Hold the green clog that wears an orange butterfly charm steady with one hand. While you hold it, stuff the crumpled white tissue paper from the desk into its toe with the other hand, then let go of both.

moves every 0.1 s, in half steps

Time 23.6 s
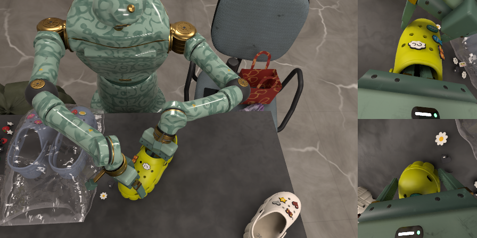C560 R484723310527594482423533554103e415681368 L494720324462575445418500557013e573694393

L492492494488500508500
L514482526502500500500
L529476544510500494500
L533474549512500490500
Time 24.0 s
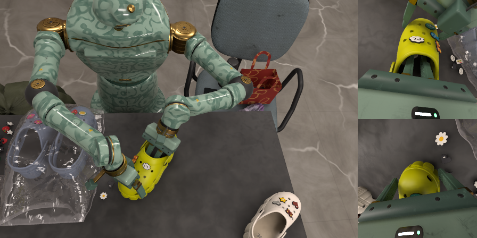C560 R484723310527594482423533554103e415681368 L498716330463576446418500557017e576694396

L535474551514500490500
L533476549514500490500
L521484532510500494500
L508494512
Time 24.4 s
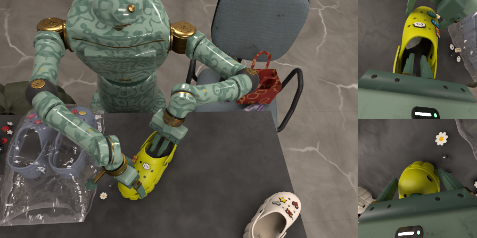C560 R484723310527594482423533554103e415681368 L503712337467581452418500557017e580688400

hold
hold
L494512482504496496500
L491526466506490494500
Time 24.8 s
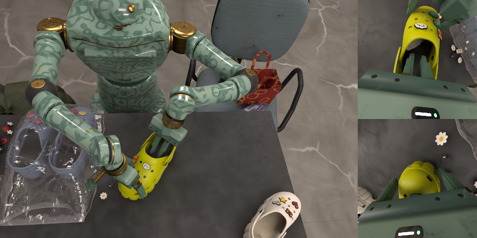C560 R484723310527594481423533554103e415681368 L502714335469583453416500555017e579688399

L487532462504490496500
L485526466500494500500
L477518468490498506500
L471510468480502512500
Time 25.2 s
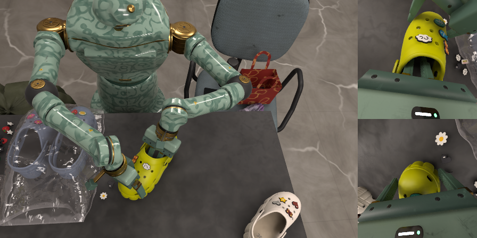C560 R484723310527594482423533554103e415681368 L498719327470581450414500552017e574691394

L467504467476506516500
L468500474478506516500
L490492500490504508500
L514482528502502498500
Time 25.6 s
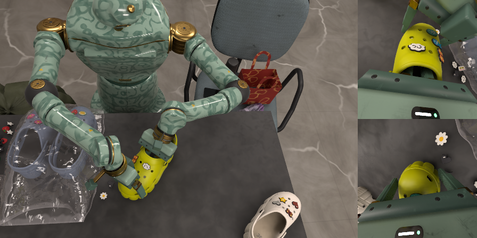C560 R484723310527594482423533554103e415681368 L495719324462573443416499555017e574697394

L529476544510500492500
L533476549512500490500
L533474551514500490500
L531474548514500490500
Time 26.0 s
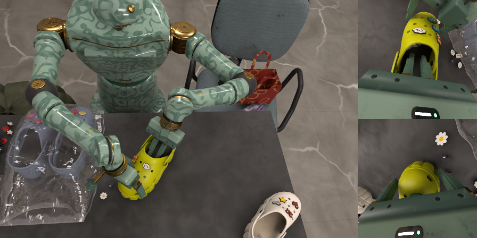C560 R484723310527594482423533554103e415681368 L501714335467580449416500555017e578691398

L521482532510500494500
hold
hold
hold
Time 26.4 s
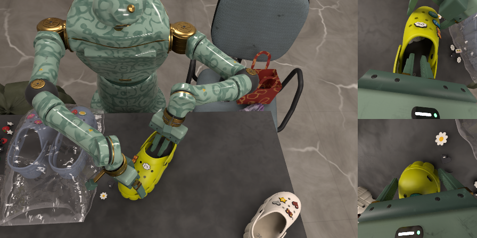C560 R484723310527594482423533554103e415681368 L503712337468582452416500555017e580688400

L506458510504500496504e498462504
R500502500498500498510 L514416522508498494526
L523402536508494494500
R500502500 L529412546508488496533
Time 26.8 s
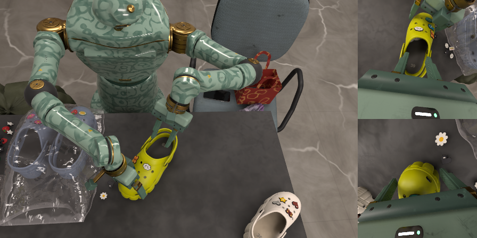C560 R484723310528594481423534554110e414681367 L507697343472585455415500552058e579678402

L539420557506482498500
L545424565504478498537
L547428567506478496500
R498494502 L543434563506480496500
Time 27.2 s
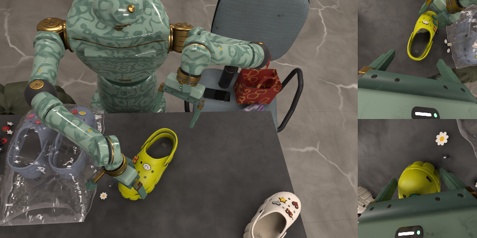C560 R484723310528594481423534554110e414681367 L516681356480587454408500539110e583666411

R490474504 L525458540504486498500
R480450506 L510484516
R472428508
R470414514
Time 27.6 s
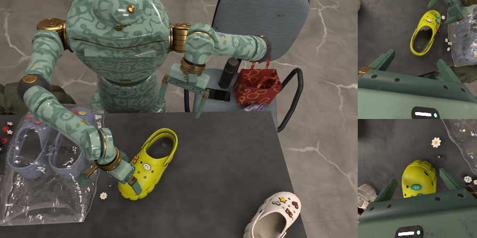C560 R479712311528594481423534554110e411676368 L518678359483587455406500535110e584663415

R468408525496500498500
R465412537494500496500
R461418547492500494500
R463428549490502494500
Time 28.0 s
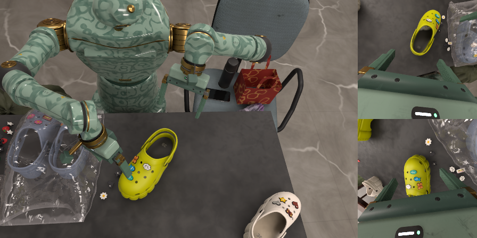C560 R472694320531592476424539552110e399666371 L518678359483587455406500535110e584663415

R477454534
hold
hold
hold
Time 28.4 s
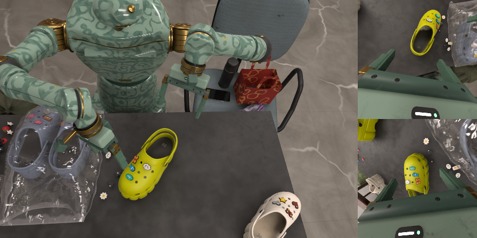C560 R470690322532591474425541552110e394663373 L518678359483587455406500535110e584663415

hold
hold
L500498502
L500498504
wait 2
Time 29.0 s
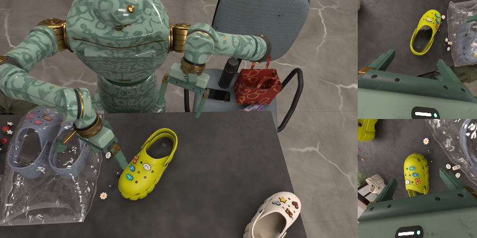C560 R470690322532591474425541552110e394663373 L518677359483587455406500535110e584663415

hold
hold
hold
hold
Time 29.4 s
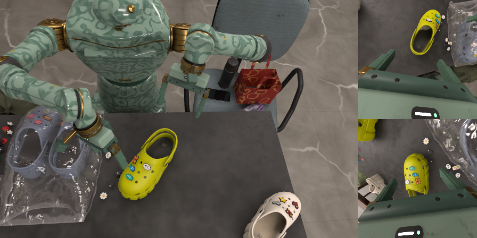C560 R470690322532591474425541552110e394663373 L518677359483587455406500535110e584663415

hold
hold
hold
hold
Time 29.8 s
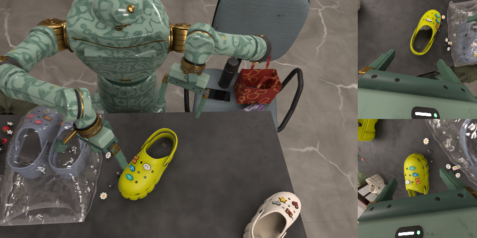C560 R470690322532591474425541552110e394663373 L518677359483587455406500535110e584663415

done
